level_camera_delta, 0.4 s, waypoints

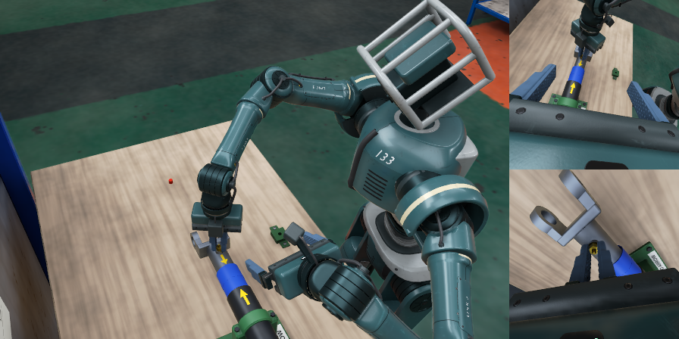R -68 873 726, 0 100 -1, 100 -1 -6, 12. L 60 663 538, -38 52 76, 87 -7 49, 110. Base. Camera 1021, 1 66 75, 100 -2 0

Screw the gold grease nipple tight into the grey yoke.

R500500501501498500510 L500500500 B500500500
